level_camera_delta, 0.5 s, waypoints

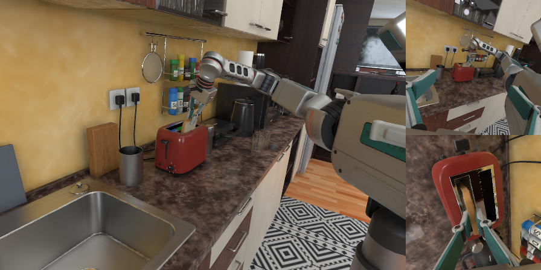R -29 294 1035, -25 90 35, -79 -40 46, 12. L 308 83 355, -41 7 91, 91 -5 41, 144. Camera 518, 2 33 94, 100 -7 0

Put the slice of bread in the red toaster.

R500504500500500500512 L500500500
